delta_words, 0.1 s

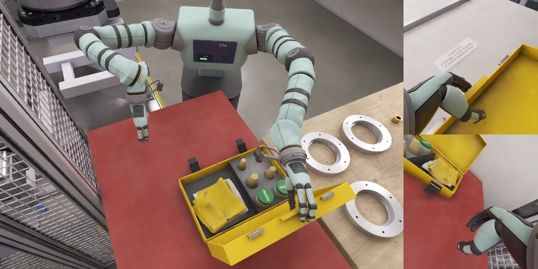R -177 669 492, 0 100 0, 9 0 -100, 34, tips 13 16 104, 18 62 105, 4 63 105. L 238 538 178, 5 62 -79, -3 79 61, 44, tips 13 -11 105, 17 -67 106, 4 -68 106. Base. Camera 792, 2 81 59, 100 -3 0

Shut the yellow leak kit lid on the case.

R right 0 open 1t500499500m500500500 L left 5 down 2 away 7 tipaway 1 close 3t500499500i500502500m500502500
